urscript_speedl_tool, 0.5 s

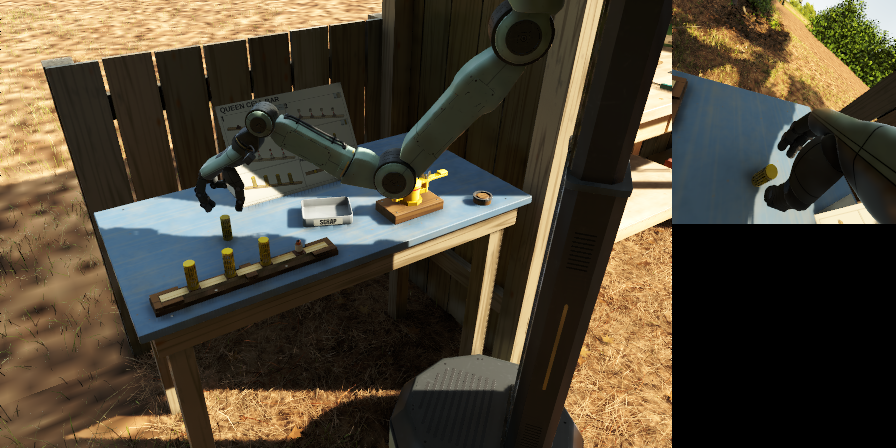R -309 697 1210, 0 100 0, -99 0 14, 58, tips 20 14 149, 31 92 150, 8 90 150, -13 48 80. Base. Camera 1641, -1 53 85, 100 2 0

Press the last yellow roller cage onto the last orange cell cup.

speedl(in_tool([0.001, -0.002, 0.016, 0.00, 0.00, 0.00]), a=5)
rq_move(162)
set_thumb([0.000, 0.011, 0.000])
set_index([0.000, -0.019, 0.000])
set_middle([0.000, -0.014, 0.000])
set_ring([-0.002, 0.000, 0.000])
set_base([0.000, 0.000, 0.000])
